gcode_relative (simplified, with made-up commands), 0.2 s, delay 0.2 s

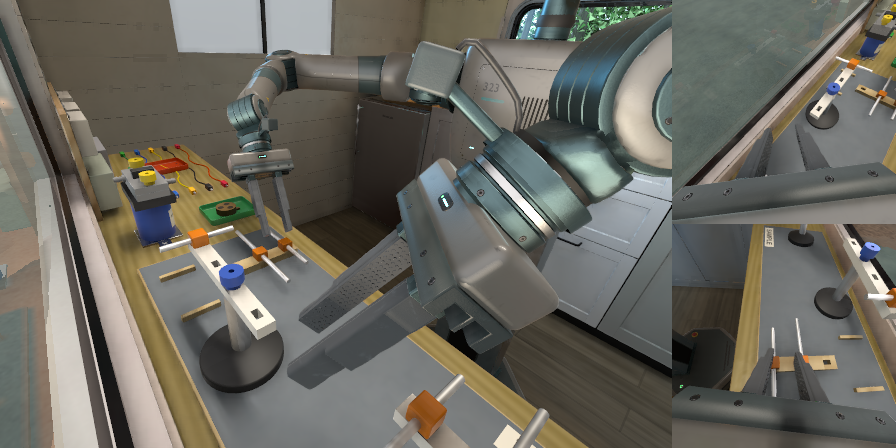R 549 -254 82, 15 60 -78, 97 -23 2, 37. L 755 119 222, 44 -47 -77, -73 -69 0, 43. Base. Camera 872 259 436, -61 -62 -49, -73 68 5

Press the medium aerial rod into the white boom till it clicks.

T1 G91 G1 X-3.4 Y-1.3 Z-2.5 A0.0 B0.0 C1.9 S37.1
